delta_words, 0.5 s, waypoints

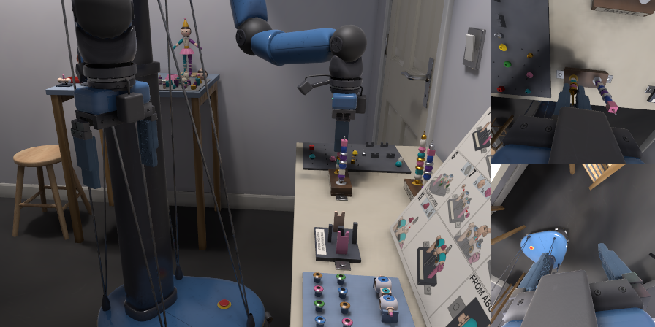R -186 235 603, 0 100 0, -61 0 -80, 94. L 214 314 938, 0 100 0, -20 0 -98, 15. Base. Camera 403, 0 36 93, 100 1 0

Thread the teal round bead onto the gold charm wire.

R right 0 L up 10 tipaway 0 open 11 B500500500
